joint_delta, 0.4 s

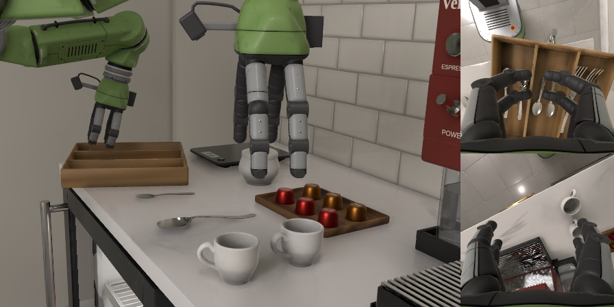R joints 24 13 90 12 116 153 24, 525 -399 213, 0 0 -100, 39 92 0, 126, tips 18 -74 147, 18 74 147, -18 74 147, -18 -74 147. L joints 8 16 65 17 53 -147 -54, 535 285 67, -27 6 -96, 23 97 0, 16, tips 18 16 131, 18 -16 131, -18 -16 130, -18 16 130. Torso joints 784. Camera 219 -867 340, 48 85 -24, 87 -48 2

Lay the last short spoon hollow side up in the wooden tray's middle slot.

R500501505492505494505500 L476514530451519575743499i500500500m500500500r500500500
